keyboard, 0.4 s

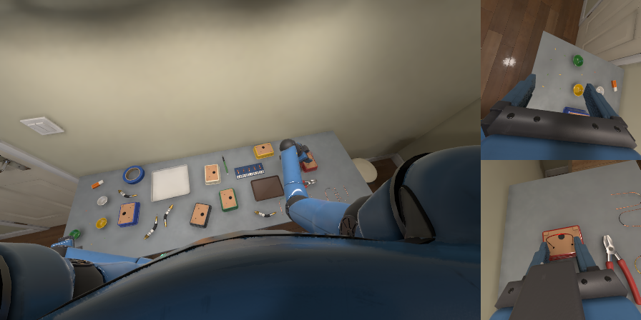R 380 815 493, 69 70 18, 25 0 -97, 50. L -656 736 10, -57 82 9, -27 -29 92, 94. Base. Head -11 60. Camera 910, 0 87 50, 100 0 0

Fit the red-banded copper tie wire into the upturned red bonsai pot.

R> f6 x1
